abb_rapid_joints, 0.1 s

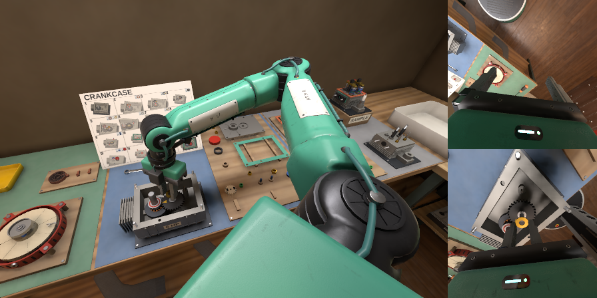R joints 96 55 -104 125 -89 76 140, 457 -212 110, -3 11 -99, -95 -32 0, 26. L joints 151 55 -124 108 126 -99 46, 465 316 428, 0 0 -100, 0 100 0, 110. Torso joints 631. Base. Head -49 42. Camera 110 -62 598, 49 -55 -68, -75 -66 0
T_ROB_R: MoveAbsJ [95.6,55.3,-103.9,124.8,-88.8,75.5,139.8], vmax, fine, tool0;
T_ROB_R: g_MoveTo 26.0;
T_ROB_L: MoveAbsJ [151.5,54.7,-124.0,108.4,126.2,-98.6,46.1], vmax, fine, tool0;
T_ROB_L: g_MoveTo 110.0;
Set_torso [630.7];
Set_base [0.0,0.0,0.0];
Set_head [-48.7,42.4];

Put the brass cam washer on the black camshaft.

T_ROB_R: MoveAbsJ [95.3,55.3,-104.0,124.7,-89.1,75.3,139.7], vmax, fine, tool0;
T_ROB_R: g_MoveTo 0.0;
Set_base [0.1,-0.1,0.0];
Set_head [-48.5,42.4];
